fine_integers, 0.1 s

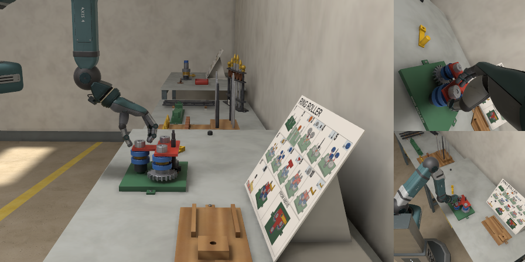R 310 -365 117, -7 -26 -96, 75 -65 12, 45, tips 15 17 124, 24 77 125, 6 77 125. Base. Camera -662 -1118 437, 84 48 -23, 50 -87 1
30997,-36479,11729,26634,12008,-2458,4459,1482,1701,12426,2358,7651,12517,616,7670,12514,0,0,0

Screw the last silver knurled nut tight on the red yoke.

31115,-36481,11531,26104,13598,-3658,4511,1471,1682,12439,2355,7649,12518,612,7752,12512,-3,0,-1
